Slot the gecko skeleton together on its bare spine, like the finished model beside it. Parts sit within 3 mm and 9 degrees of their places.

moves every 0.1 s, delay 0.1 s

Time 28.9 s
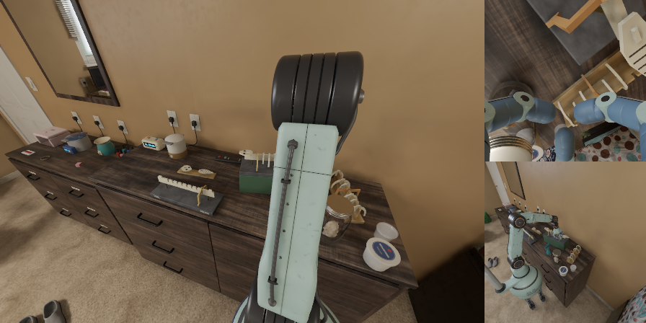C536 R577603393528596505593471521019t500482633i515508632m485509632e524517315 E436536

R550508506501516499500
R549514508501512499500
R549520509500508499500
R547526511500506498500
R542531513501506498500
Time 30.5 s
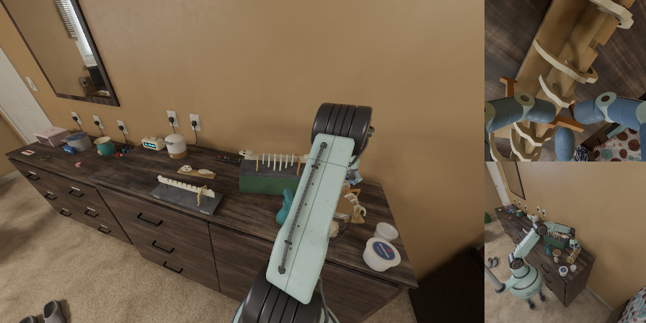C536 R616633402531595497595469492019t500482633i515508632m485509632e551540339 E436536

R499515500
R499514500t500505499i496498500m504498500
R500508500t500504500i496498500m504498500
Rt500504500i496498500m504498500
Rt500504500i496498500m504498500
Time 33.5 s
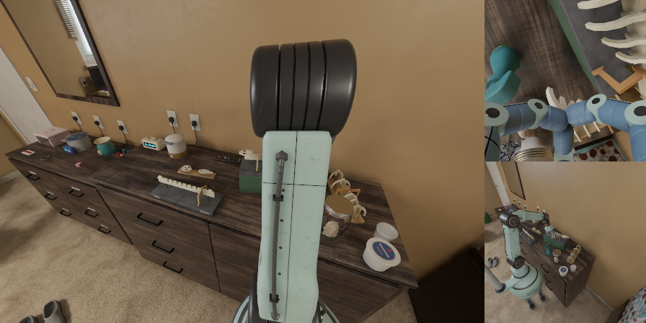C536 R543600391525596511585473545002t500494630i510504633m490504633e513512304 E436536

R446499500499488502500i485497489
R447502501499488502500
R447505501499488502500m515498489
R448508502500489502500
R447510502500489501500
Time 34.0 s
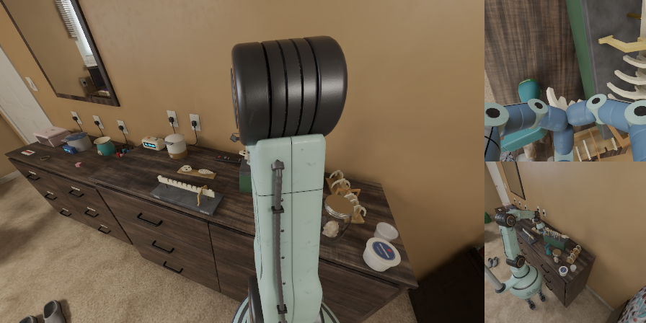C536 R514600391520597514573475563002t500494631i510504633m490504633e507512301 E436536

R448512503499489501500t500500501
R449515504499489502500
R450517504499489502500t500504496i486497490m514498490
R449518504499489502500t500502498i485498490m515498490
R450518504500490502500
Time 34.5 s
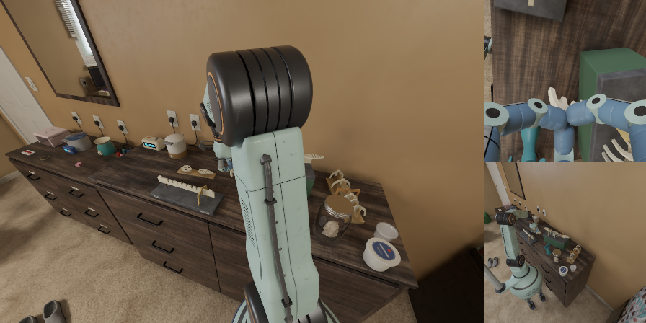C536 R485607392516597517559477578002t500494631i510504633m490504633e500515306 E436536

R450518504500489502500t500504497i488495491m512494491
R451519504499489501500
R452519504499489501500m512495491
R457519504500489502500
R465520503500491502500
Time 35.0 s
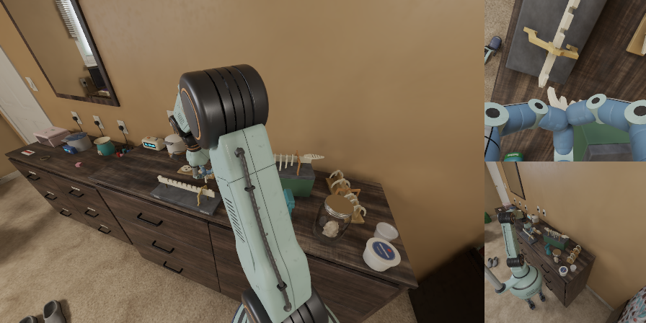C536 R458618394511598518542479588002t500494630i510504633m490504633e490521315 E436536

R477524502500495501500
R486525501
R494516500
R499506500
hold
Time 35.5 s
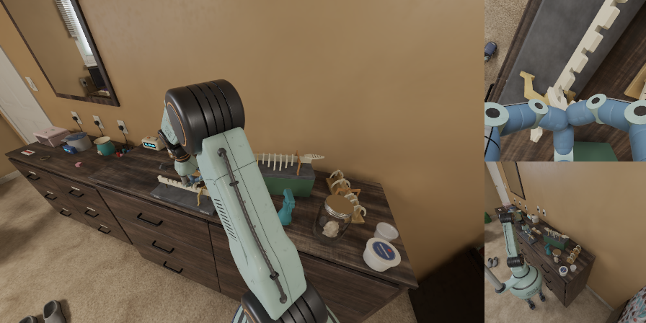C536 R446629395509598519535480591002t500494630i510504633m490504633e483526321 E436536

hold
R500501500496501503500
R500503500493501505500
R501505501495501504500
R501507500
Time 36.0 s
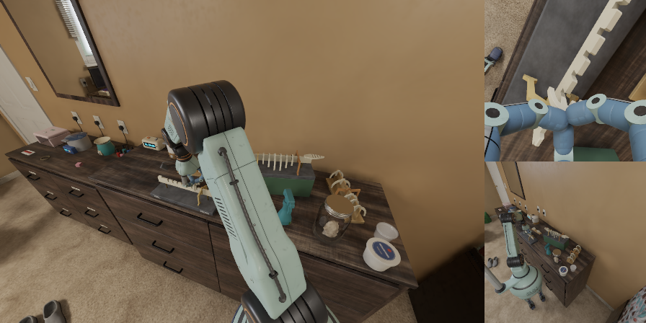C536 R446629395505599514536486592002t500494630i510504633m490504633e483527322 E436536

R500509499
R500510500
R500510500
R500511500
R500512500
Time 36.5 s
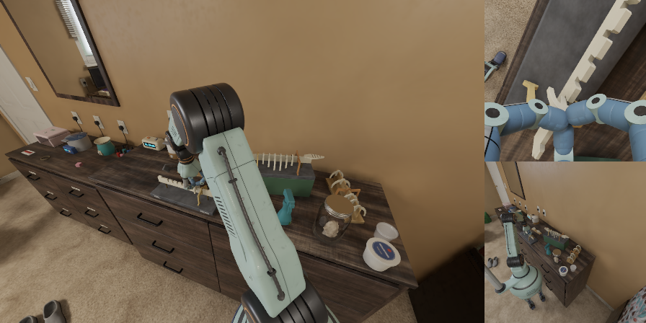C536 R446634396503599512537487592002t500494630i510504633m490504633e483528324 E436536

R500511500
R500508500
hold
hold
hold
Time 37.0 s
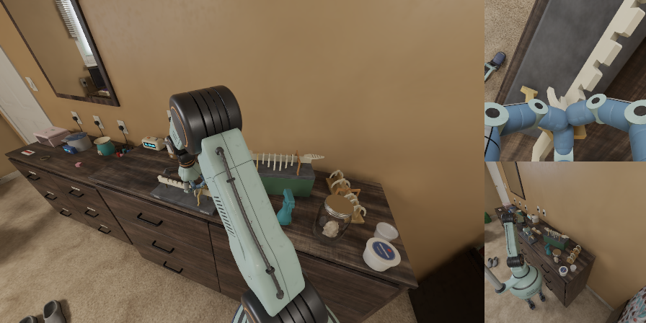C536 R446638396503599512537487592002t500494630i510504633m490504633e482529326 E436536

Rt500502499i494498496m506497496
Rt500500499i499500500m501500500
Rt500498500i502501500m498501500
Rt500496500i504502500m496502500
Rt500491501i507505500m494504500
Ri505504500m494505500
Rt500494502i502503500
Rt500497501m496504501
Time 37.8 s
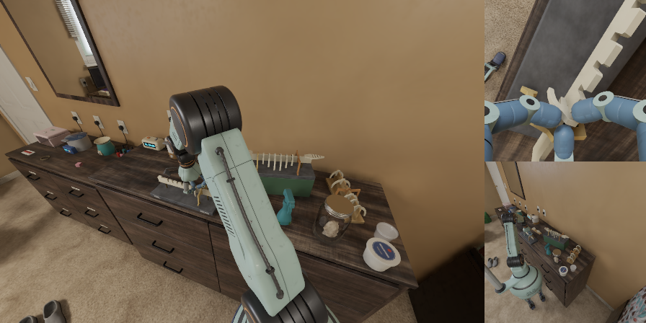C536 R446638395503599512537488592015t500486631i515507633m486507632e482530326 E436536

Rt500498501
R501499500
R501495501
R501490504
R503490509m501499500
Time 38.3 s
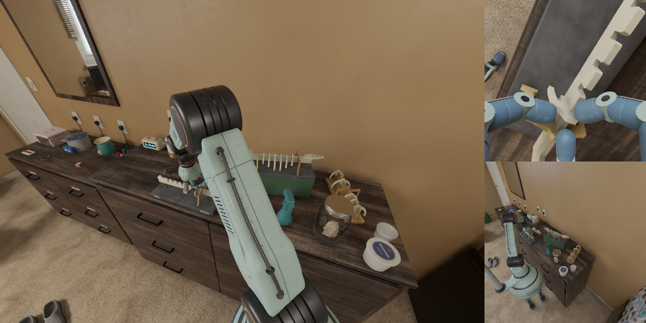C536 R446637396503599512537488592021t500483632i515509633m483510633e482529325 E436536

R506497514m502498500
R506505514
R503510507
R500509502500500500500
hold
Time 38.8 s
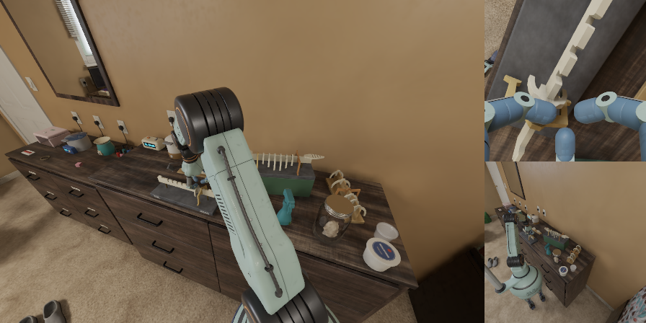C536 R448636401503599512537488592019t500483632i515509633m484509633e483531328 E436536

hold
Rt500497503
Rt500497504
R500496500t500496504
R501483501
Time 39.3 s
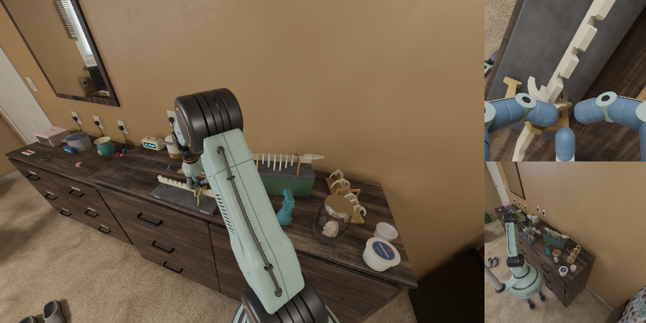C536 R448637401503599512537488592018t500484631i515509633m485509633e482531329 E436536

R508470502500502499500
R521463503500504499500t500501499
R533463505501507499500
R540467506501509499500
R544472507501510498500
